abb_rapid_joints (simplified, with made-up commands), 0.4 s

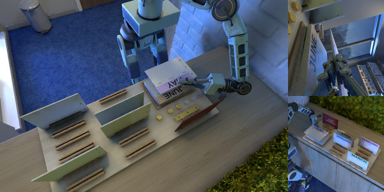R joints -26 83 -22 60 -33 111 52, 462 -75 101, -55 -83 0, 0 0 100, 3. Torso joints 390. Base. Camera 723 -443 687, -41 26 -87, 49 87 3
MoveAbsJ [-26.4,82.9,-21.9,60.1,-32.8,110.8,52.0], v10, fine, tool0;
g_MoveTo 3.3;
Set_torso [389.9];
Set_base [0.0,0.0,0.0];

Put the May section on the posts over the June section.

MoveAbsJ [-24.1,86.0,-22.7,53.7,-34.1,112.4,49.1], v80, fine, tool0;
g_MoveTo 0.0;
Set_base [0.0,0.1,0.0];
